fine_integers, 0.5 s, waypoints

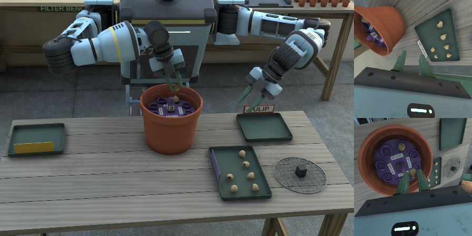R 355 15 1000, 1 35 -94, -1 94 35, 22. L 465 237 987, 1 -54 -84, 69 62 -38, 35. Base. Camera 1642 -188 1780, -81 13 -58, 13 99 5
35524,1489,100046,-117,30772,5576,2199,46538,23748,98721,10398,26221,-7590,3487,0,0,0

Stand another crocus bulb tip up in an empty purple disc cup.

29853,-2310,94233,-410,31443,-57,1912,46310,25600,87623,-791,31306,-2414,3487,-19,-19,0
